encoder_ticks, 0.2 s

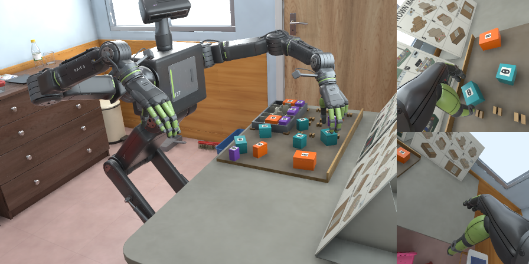R joints 35 106 -8 110 102 -75 18, 377 -442 251, 0 0 -100, 100 0 0, 96, tips 15 -12 123, 21 106 124, 4 106 125, -13 107 122, -28 104 102. L joints 99 29 -103 67 107 -49 -12, 636 114 80, 0 0 -100, -70 71 0, 66, tips 15 -6 124, 24 -87 125, 7 -87 125, -10 -40 66, -21 -39 60. Torso joints 340. Camera 1075 -1122 658, -58 70 -41, 79 60 -10
2443,3258,1954,3304,3211,1199,2251,96,15,-12,123,21,106,124,4,106,125,-13,107,122,-28,104,102,3170,2379,879,2805,3271,1493,1911,66,15,-6,124,24,-87,125,7,-87,125,-10,-40,66,-21,-39,60,340

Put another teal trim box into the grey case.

2442,3258,1954,3304,3210,1199,2252,96,15,-12,123,21,106,124,4,106,125,-13,107,122,-28,104,102,3154,2379,879,2805,3263,1506,1909,65,15,-7,124,24,-86,125,7,-87,125,-10,-40,66,-21,-39,60,340
